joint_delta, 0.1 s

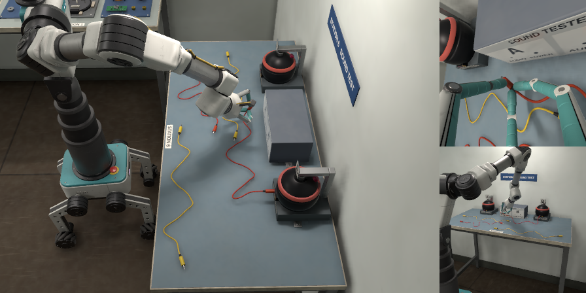R joints -46 145 17 100 -148 -14 79, 657 -191 63, 48 53 -70, -47 -52 -71, 10, tips 0 -18 199, 7 4 198, -8 3 198. Torso joints 294. Base. Camera 443 -1214 1128, 7 63 -77, 99 -11 0

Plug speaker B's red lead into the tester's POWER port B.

R556449484577552607496490t500501500i491499497m510499497 B500500500
